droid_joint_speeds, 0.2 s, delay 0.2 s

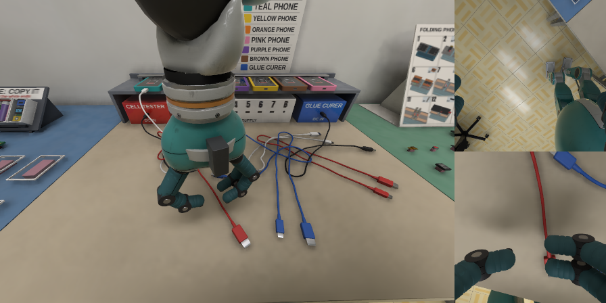R joints 81 57 -91 135 71 -74 -151, 280 -141 49, 0 0 -100, -38 -93 0, 25, tips 0 -22 129, 12 20 131, -12 20 131. L joints -3 145 30 86 -36 101 -69, 348 333 490, 0 0 -100, 0 -100 0, 126, tips 0 75 145, 12 -74 147, -12 -74 147. Torso joints 487. Base. Head -46 39. Camera 170 -60 254, 54 -56 -63, -72 -70 0

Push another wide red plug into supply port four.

[0.01, -0.02, 0.00, -0.03, 0.02, 0.00, -0.01, 0.80, 0.000, 0.000, 0.000, 0.000, 0.000, 0.000, 0.000, 0.000, 0.000, -0.03, 0.00, 0.00, -0.03, 0.00, 0.00, -0.03, 0.00, 0.000, 0.000, 0.000, 0.000, 0.000, 0.000, 0.000, 0.000, 0.000, 0.000, -0.159, -0.090, 0.28, 0.00, 0.00]
